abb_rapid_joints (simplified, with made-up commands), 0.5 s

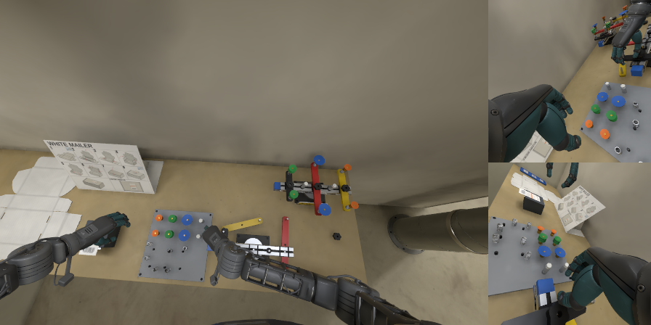R joints 0 14 -71 104 -15 -58 33, 231 121 987, 0 1 -100, 73 69 1, 35, tips 22 26 123, 24 76 126, 6 75 126, -10 40 66. L joints 30 108 -87 120 -8 9 68, 271 451 1099, 1 1 -100, -80 60 0, 45, tips 15 -17 124, 21 -77 126, 4 -77 125, -12 -77 122. Torso joints 655. Base. Camera 219 -3 1796, 40 -2 -92, -5 -100 0
T_ROB_R: MoveAbsJ [-0.1,13.6,-70.8,103.8,-15.1,-58.4,33.3], v10, fine, tool0;
T_ROB_R: g_MoveTo 34.7;
T_ROB_R: Set_thumb [21.5,26.0,123.3];
T_ROB_R: Set_index [23.9,75.9,125.9];
T_ROB_R: Set_middle [6.0,75.4,125.7];
T_ROB_R: Set_ring [-10.1,40.0,65.6];
T_ROB_L: MoveAbsJ [30.0,107.6,-87.1,119.8,-7.9,8.5,67.5], v10, fine, tool0;
T_ROB_L: g_MoveTo 44.8;
T_ROB_L: Set_thumb [15.1,-17.1,124.3];
T_ROB_L: Set_index [21.0,-77.0,125.5];
T_ROB_L: Set_middle [4.1,-77.0,125.1];
T_ROB_L: Set_ring [-12.5,-77.3,121.7];
Set_torso [655.3];
Set_base [0.0,0.0,0.0];

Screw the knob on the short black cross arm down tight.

T_ROB_R: MoveAbsJ [-2.1,18.4,-70.4,107.8,-15.6,-57.5,33.4], v80, fine, tool0;
T_ROB_R: g_MoveTo 44.2;
T_ROB_R: Set_thumb [10.6,15.6,124.3];
T_ROB_R: Set_index [24.4,76.2,125.9];
T_ROB_R: Set_middle [6.0,75.0,125.7];
T_ROB_R: Set_ring [-10.1,39.9,65.6];
T_ROB_L: MoveAbsJ [30.0,107.6,-87.1,119.8,-7.9,8.6,67.5], v10, fine, tool0;
T_ROB_L: g_MoveTo 45.3;
T_ROB_L: Set_thumb [15.1,-17.0,124.3];
T_ROB_L: Set_index [21.0,-76.8,125.7];
T_ROB_L: Set_middle [4.1,-77.2,125.2];
T_ROB_L: Set_ring [-12.5,-77.2,121.7];
